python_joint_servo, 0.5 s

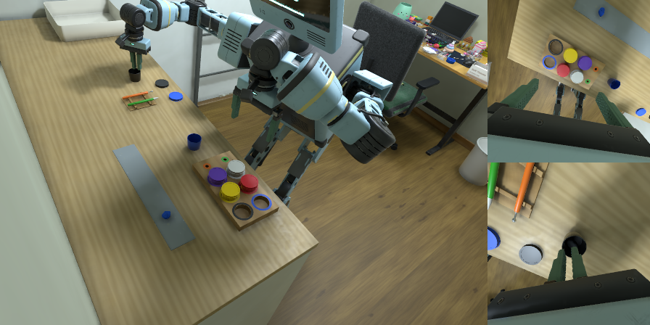R joints -41 77 81 106 88 -97 -26, 339 -597 68, 0 0 -100, 49 -87 0, 12. L joints 138 25 -70 91 -74 116 -107, 487 112 282, 0 0 -100, 0 -100 0, 110. Torso joints 324. Base. Camera 1058 462 791, -61 -37 -70, -64 75 16
right.servo_j([-0.722, 1.336, 1.410, 1.855, 1.539, -1.695, -0.461])
right.gripper.move(0.012)
left.servo_j([2.405, 0.430, -1.215, 1.593, -1.291, 2.016, -1.869])
left.gripper.move(0.110)
torso.move(0.324)
base.move(0.000, 0.000, 0.000)

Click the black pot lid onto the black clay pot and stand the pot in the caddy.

right.servo_j([-0.739, 1.177, 1.452, 2.227, 1.567, -1.733, -0.018])
right.gripper.move(0.068)
